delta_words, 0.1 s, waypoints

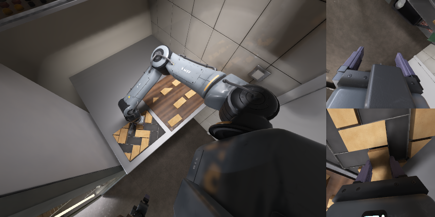R -173 794 213, 0 100 0, -100 0 9, 51. L -117 804 -279, 0 100 0, 43 0 90, 94. Base. Head -64 67. Camera 841, 0 92 39, 100 0 0

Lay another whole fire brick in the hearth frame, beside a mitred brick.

R down 14 cw 1 close 8 L up 1 B500500500 E505500
